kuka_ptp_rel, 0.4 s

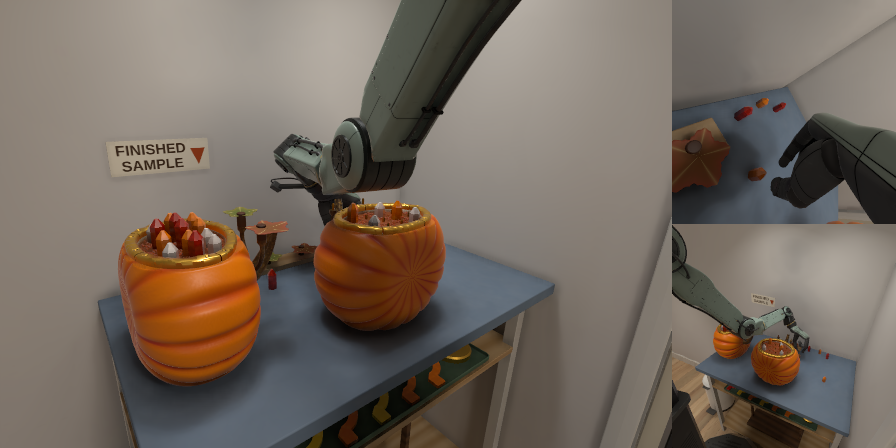R joints 22 32 57 -41 -88 58, 574 -349 73, -33 -3 -94, 7 -100 0, 8, tips 19 37 148, 21 76 150, 8 53 89, -13 49 79. Torso joints 750. Base. Camera -13 336 414, 64 -70 -31, -74 -68 2

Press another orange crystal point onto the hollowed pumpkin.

PTP_REL {A1 -0.20, A2 0.75, A3 -2.42, A4 -0.07, A5 1.11, A6 1.24}
GRIP(8.1)
